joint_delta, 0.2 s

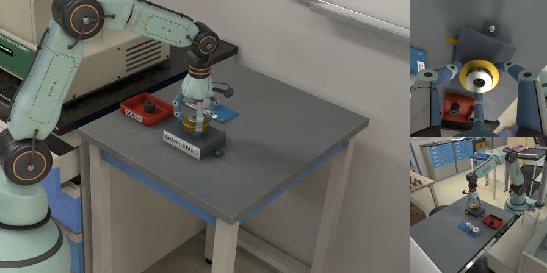R joints 23 9 96 5 65 168, 422 -170 71, 0 0 -100, -98 22 0, 69, tips 0 -41 147, 37 21 147, -37 22 147. Torso joints 163. Base. Camera -867 -1190 1058, 67 51 -53, 64 -77 6

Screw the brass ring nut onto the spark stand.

R500500501500499490502t500498500i502501500m498501500 B500500500
